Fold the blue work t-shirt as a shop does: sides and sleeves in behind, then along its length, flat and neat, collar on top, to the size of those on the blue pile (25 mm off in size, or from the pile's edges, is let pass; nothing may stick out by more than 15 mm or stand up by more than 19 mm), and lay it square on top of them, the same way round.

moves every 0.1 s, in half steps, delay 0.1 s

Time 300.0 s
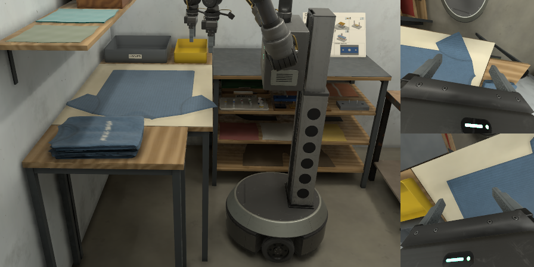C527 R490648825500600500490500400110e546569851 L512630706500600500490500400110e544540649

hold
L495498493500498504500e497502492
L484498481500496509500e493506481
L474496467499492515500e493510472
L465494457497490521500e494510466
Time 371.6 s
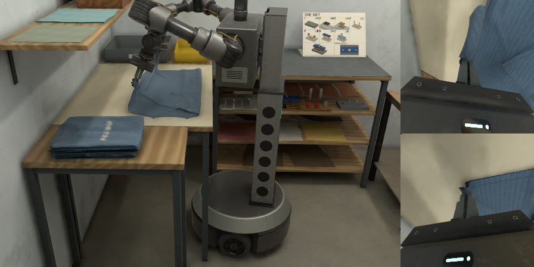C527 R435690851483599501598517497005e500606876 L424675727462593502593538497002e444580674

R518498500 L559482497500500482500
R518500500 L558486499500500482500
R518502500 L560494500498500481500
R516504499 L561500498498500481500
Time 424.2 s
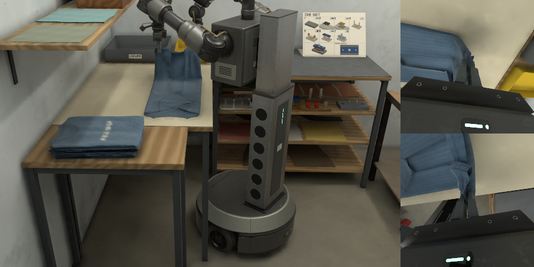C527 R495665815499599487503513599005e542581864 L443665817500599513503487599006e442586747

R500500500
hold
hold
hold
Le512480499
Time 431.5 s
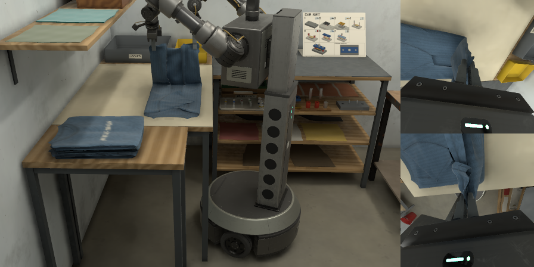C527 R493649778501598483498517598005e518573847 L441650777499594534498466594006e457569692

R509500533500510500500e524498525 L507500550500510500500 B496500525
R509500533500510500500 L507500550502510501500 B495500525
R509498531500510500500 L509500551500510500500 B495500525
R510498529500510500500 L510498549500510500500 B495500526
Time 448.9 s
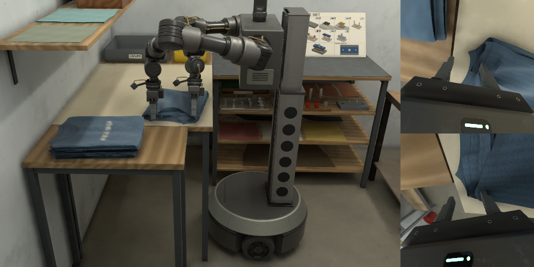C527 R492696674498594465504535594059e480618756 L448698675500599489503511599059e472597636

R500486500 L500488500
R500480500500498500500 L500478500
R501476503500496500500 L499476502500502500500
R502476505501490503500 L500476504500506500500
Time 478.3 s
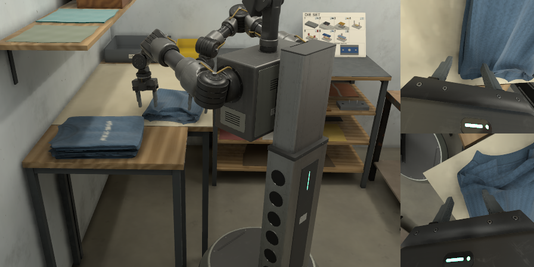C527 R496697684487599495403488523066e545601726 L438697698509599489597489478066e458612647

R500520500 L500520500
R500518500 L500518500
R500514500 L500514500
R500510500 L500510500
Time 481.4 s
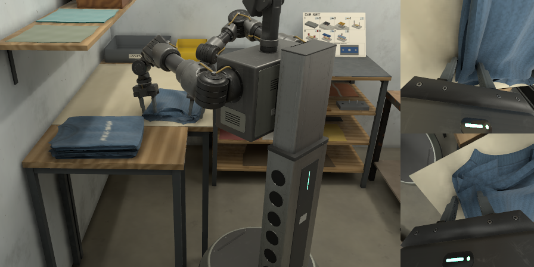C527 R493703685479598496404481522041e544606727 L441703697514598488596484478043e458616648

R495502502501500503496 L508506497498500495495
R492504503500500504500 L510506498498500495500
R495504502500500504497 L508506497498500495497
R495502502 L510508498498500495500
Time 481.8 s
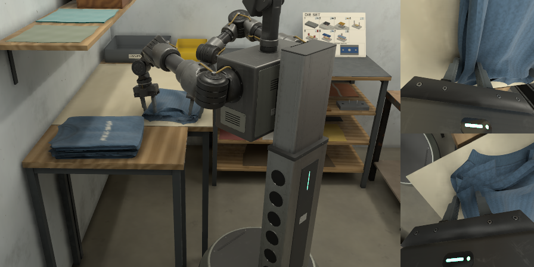C527 R492703685477597496405478522035e545607728 L442703697516598487596481477035e458617648

R495504502501500503496 L508508497499500493495
R493504501502500505500 L508506497497500492500
R495504502502500505496 L508506497497500492496
R495504502501500507500 L508508497497500492500
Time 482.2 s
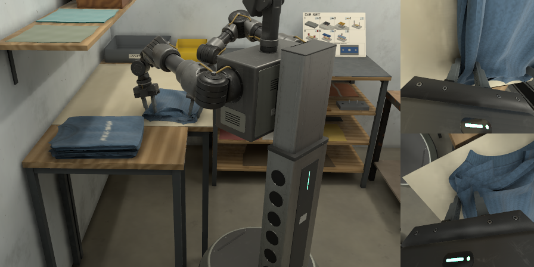C527 R491703685474596497406475522027e545607728 L443703697520597486595477478026e459618648

L507508499498500495497
L505508498497500496490
hold
L500506500498500499508
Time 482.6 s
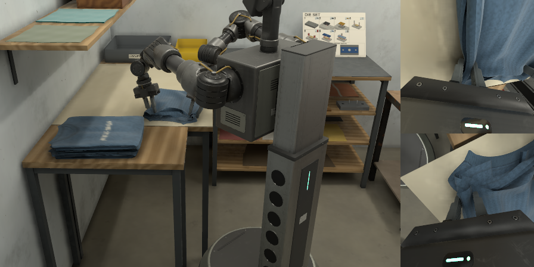C527 R491703685472596497406473522027e546607729 L444703696523596486594475478018e459618649

hold
hold
hold
L498508499
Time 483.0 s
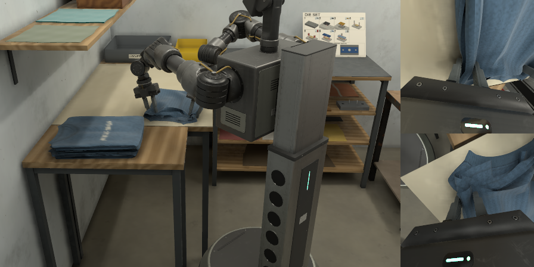C527 R491703685472596498406473522027e546607729 L444703696523596485594474478025e460619649

hold
hold
R497504501500500500496 L498508499500500500497
R497504501501498503500 L500508500501500498500
R495504502501498503492 L501506498500500496493
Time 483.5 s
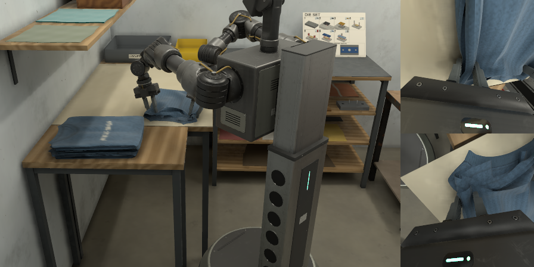C527 R491703685471596498406473522025e546607729 L444703696522596486594475478023e459618649

R495504502502498505500 L505506498498500495500
R495504502502500505490 L505504498496500494490
R495504502502500505490 L507504499498500495490
R495504502500500504493 L507508499498500495494
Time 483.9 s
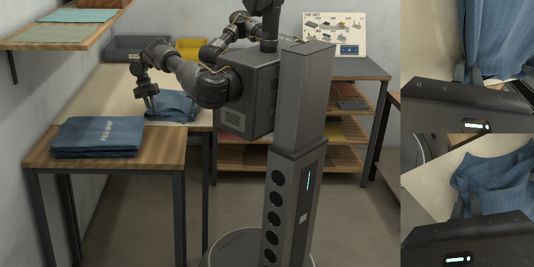C527 R490702686467594499407468521013e546608729 L444703696526595485593471479011e460619649

R496504500501500503493 L504508500500500496494
R498506499500500500495 L502508501499502497495
R500508500499500497495 L502506501501502498495
hold
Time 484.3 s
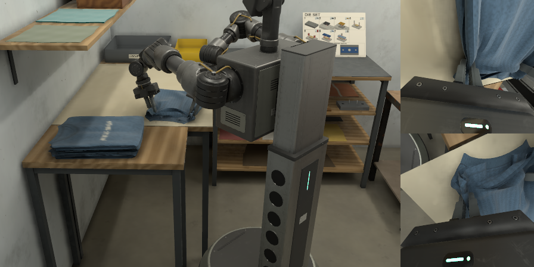C527 R489702686465594499408466521009e546608729 L445703696528595485593469478009e460619649

R503506499 L500508500500500500500
hold
hold
hold
hold
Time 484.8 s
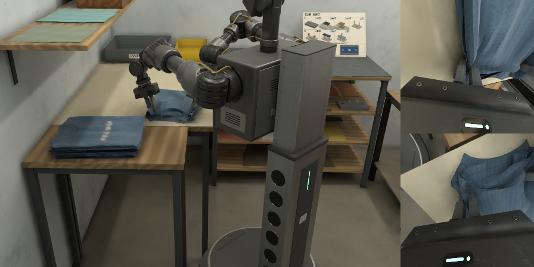C527 R490702686465594499408466521009e547607729 L445703696528595485593469479009e459619649

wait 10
R502504501499500497500 L503500499498498499500
R502498501498500495500 L503492499499496497500e504502500
R502492501 L504486497498496499500
R503486499497500496500 L504482495498496499500
R503480499 L503478495497494501500
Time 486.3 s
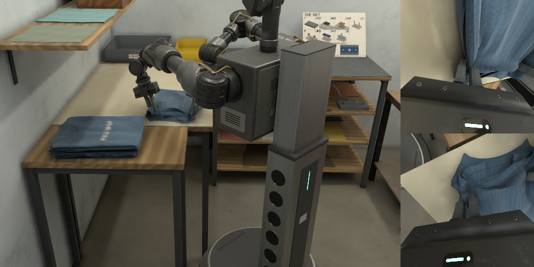C527 R490701686468595498407469521008e547606729 L445701696529595485593469481009e460618649

R502476501 L503476495500494500500
R502474501498500499500 L505474494499494502500
R502472501 L505472494499494502500
R503470499498502499500 L505470494497492501500
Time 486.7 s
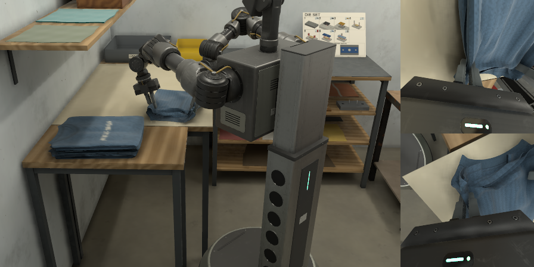C527 R490696686468595497407470522008e549602730 L446696695528595485594470485009e458613647

R504468500 L505468494498490499500
R506466501498500499500 L505466494498490499500
R507464503 L505462494498488499500e486462482
R510462503498500499500 L510462494498488499500e486464482
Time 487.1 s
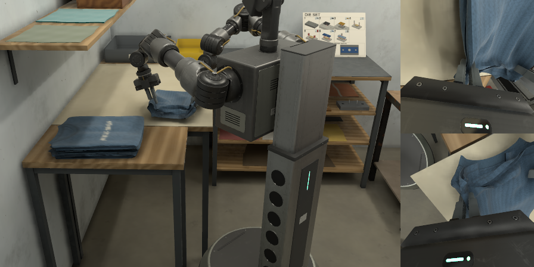C527 R491689686469595496407470522008e551597730 L447689694529595486595470492009e456608645

R512460503497500501500 L510458494498486499500
R513458504 L512458493498486499500
R515456505498500504500 L512456493496484498500e488462479
R517452506498500504500 L517454493496484498500
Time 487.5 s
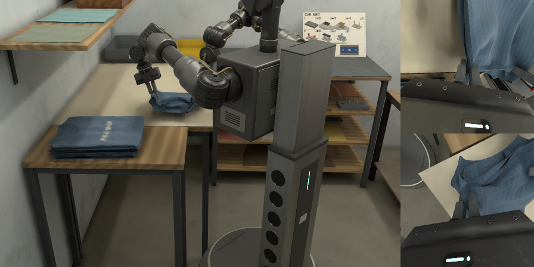C527 R494681687469595495407470522008e557592731 L449681692530594488595469501009e453600641

R517454506498500504500 L518454491497484496500
R513470504 L513468495499488497500
hold
L500500500498498499500
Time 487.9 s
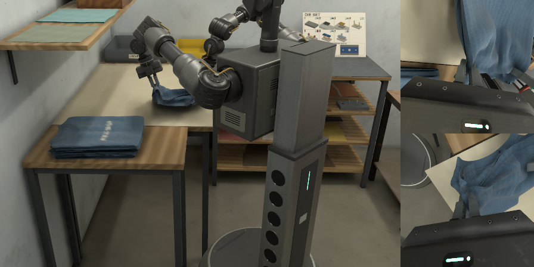C527 R497674688466594494408469523008e562588732 L452674691533594489594468510008e452596638

hold
L500500500
hold
hold
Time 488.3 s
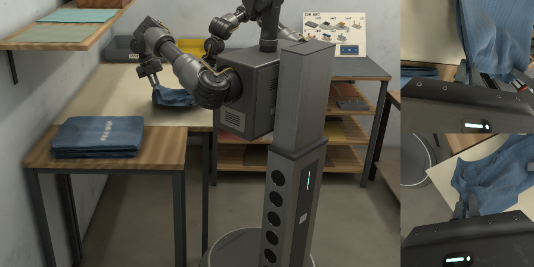C527 R496674688467594494408469523008e562588732 L452674691533594489594468510008e452596639

hold
hold
hold
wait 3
R509478504498498504500 L511478496499490497500
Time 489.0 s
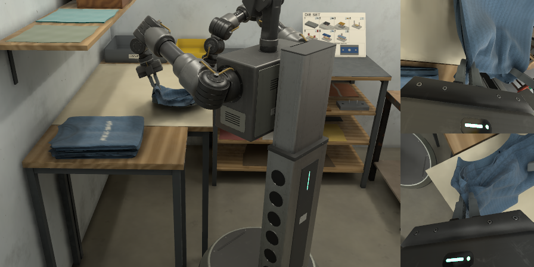C527 R496674688467594494408469523008e562588732 L452674691533594489594468510008e452596639

R521458508497498505500 L520458494497482496500e489468477
R528444511497498505500 L526442492498478495500e486458469
R531444510496498505500e562468510 L533442491496478494500e488460470
R532446513495498506500 L532444493496476494500e488464470
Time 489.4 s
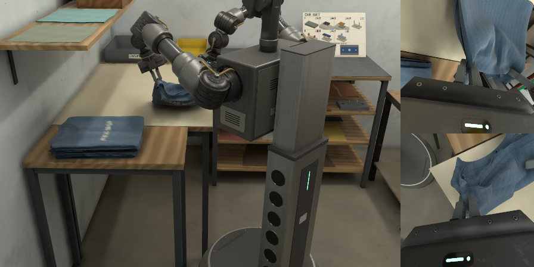C527 R501664690464593491409466522008e572583734 L457664690537593492591466523008e450589633

R532446513495498506500 L532446493495474491500e486466469
R535446515495498506500 L534448494495474491500e484472468
R535446515495496506500 L537446493495476491500e486476469
R535450515497496507500 L538448494497478492500
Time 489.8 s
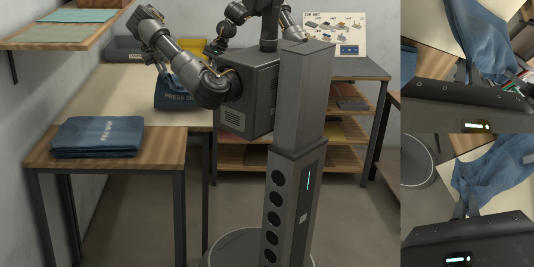C527 R508654693460591487410463522008e586579737 L463654689543590495584462539008e447583627

R537450516495498506500 L540450495497478492500
R537454516495498506500 L539454497497478492500e486484473
R537454516495498506500 L539454497495478491500e488484474
R536458513495498506500 L539456497495478491500
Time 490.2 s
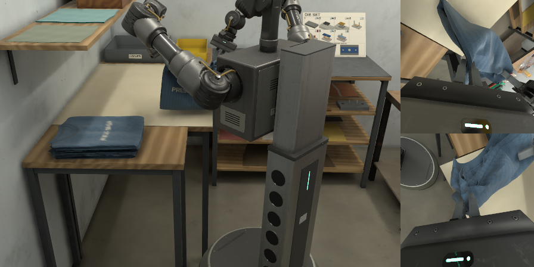C527 R515644696456588483411459521008e601579738 L471644688547588500575459551008e444580622

R536458513494498504500 L541458498497480492500
R535464515494498504500 L538464498496482494500
R532464516496498505500 L538464500496482494500
R533468514496498505500 L538466500496482494500
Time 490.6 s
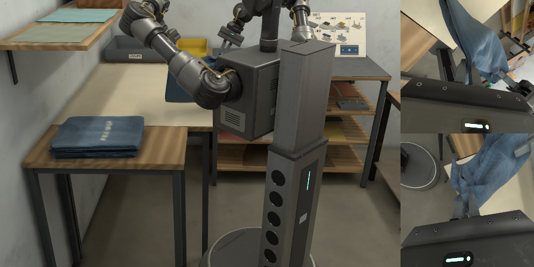C527 R522636699453586479412457522008e613580738 L479637688551586504566458562008e442580619

R532468511495498502500 L536468499499484493500
R531470510495498502500 L534472499498484495500
R528472511496500503500 L531472499498484495500
R528474511496500503500 L530474501498486495500
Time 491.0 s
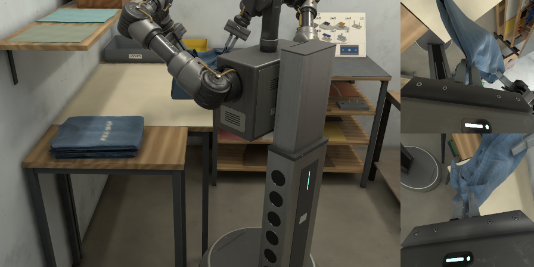C527 R529631701452584476413457522008e622582738 L486631688553584509557456569008e440580617

R526476510496498503500 L530476501498488495500
R524480509496498503500 L527478500498490495500
R521482508496500503500 L524480501498490495500
R518482509496500503500 L520482501499490497500
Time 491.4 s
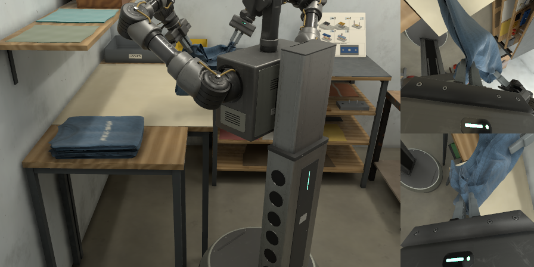C527 R534626703450583473413455523008e629584737 L492626688555582512551455574008e440581617

R515484505 L518484500499492497500
R509490504 L512490499
hold
hold
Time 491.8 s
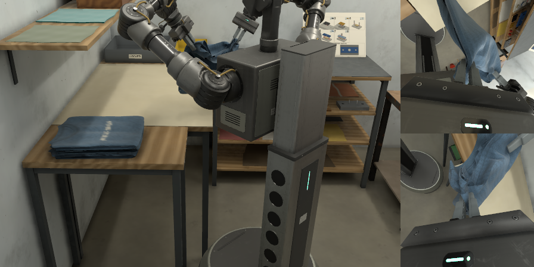C527 R536624704450582473414455523008e631585736 L495624688556582514548455575008e440581617

hold
hold
L500500500500498500500
hold
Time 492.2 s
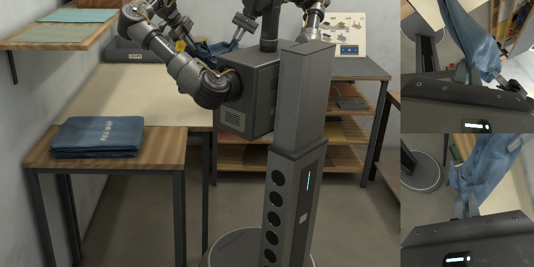C527 R536624704450582473414455523008e631585736 L494624688556582514548455576008e440581617

hold
hold
hold
hold
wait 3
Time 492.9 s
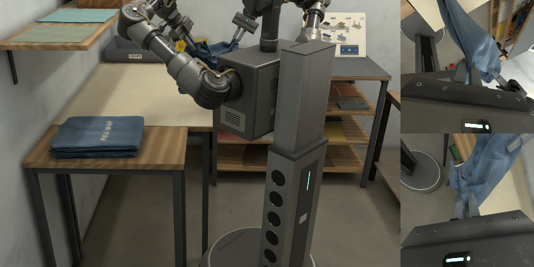C527 R536624704450582473414455523008e631585736 L494624688556582514548455576008e440581617

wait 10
B500500505
B500500515
B500500527
B500500538
L495498496 B500500547
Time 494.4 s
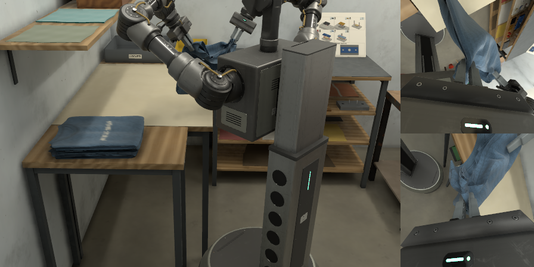C527 R530624703452582470413455518008e621585741 L490624684555582517544455578008e439581608

R497500496 B500500556
B500500564
R499498497500498500500 B500500570
Re504494497 B500500575
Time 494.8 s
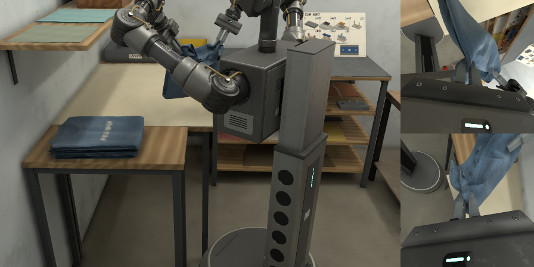C527 R513624695457582462411455504008e595585748 L476624670551582526530455584008e439581585

L499500497 B500500580
B500500581
L499498497500498500500 B500500582
B500500582
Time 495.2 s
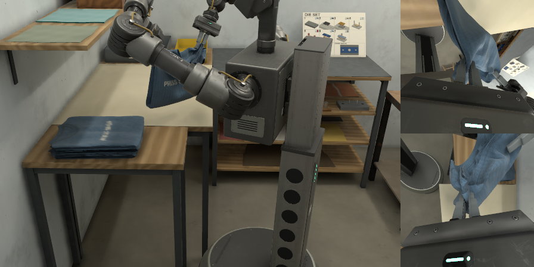C527 R492624679468582453412455482008e559584750 L462624646544582537509455589008e446581555

B500500579
B500500577
B500500571
L502500501 B500500564
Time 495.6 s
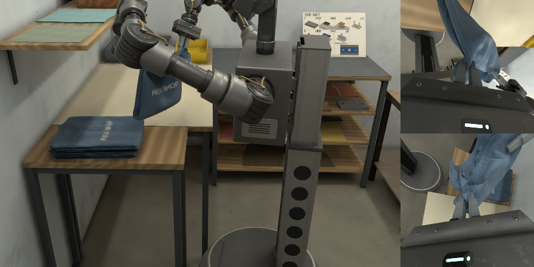C527 R476624660479582447419455463008e526584745 L454624621534582546488455588008e459581529

B500500556
B500500548
B500500537
B500500527
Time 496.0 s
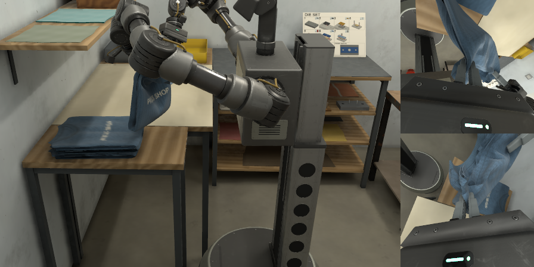C527 R467624645488582444426455450008e505584737 L452624603526582551475455586008e470581514

R501500503 L501500503 B500500516
R502500505 L500500504
hold
hold
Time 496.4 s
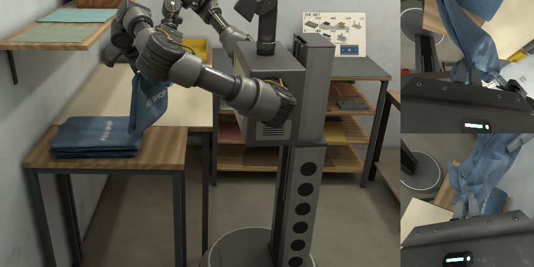C527 R465624641490582444428455447008e501584736 L452624599524582552471455584008e472581511

hold
hold
hold
hold
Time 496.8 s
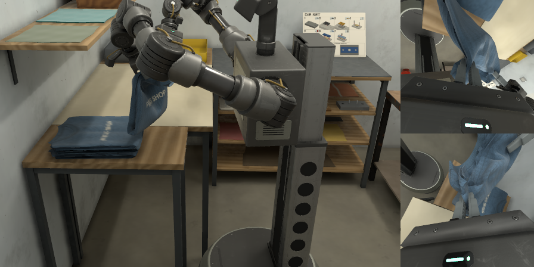C527 R465624641490582444428455447008e502584736 L452624599524582552471455585008e472581512

hold
hold
hold
B503500500
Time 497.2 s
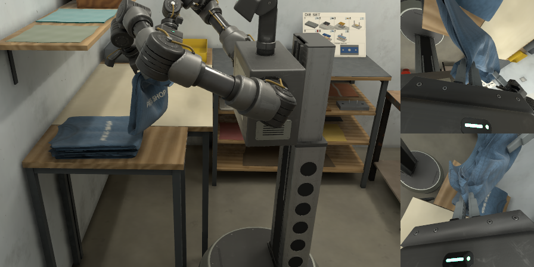C527 R465624641490582444428455447008e502584736 L452624599524582552471455585008e472581512

B511500500
B518500501
B517500501
hold
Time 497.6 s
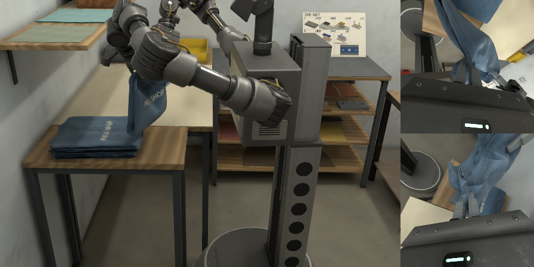C527 R459624641490582444428455447008e496584735 L446624598524582552471455585008e466581511

L504498500
hold
hold
hold
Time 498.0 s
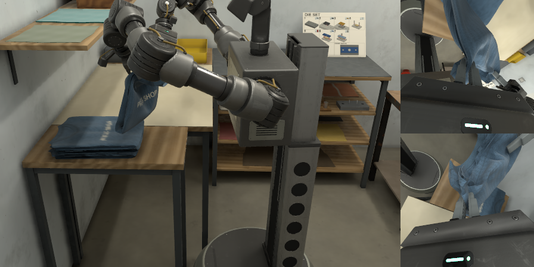C527 R460624641490582444428455447008e496584735 L447624599524582552471455585008e466581511

hold
hold
hold
R504498500
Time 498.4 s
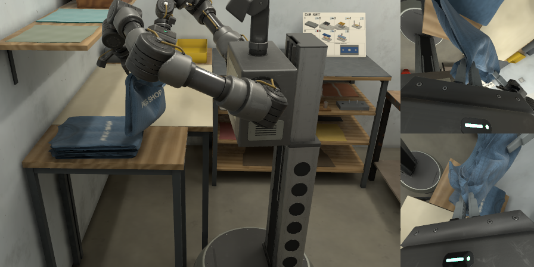C527 R459624641490582444428455447008e495584735 L446624598524582552471455584008e466581511

hold
hold
hold
hold
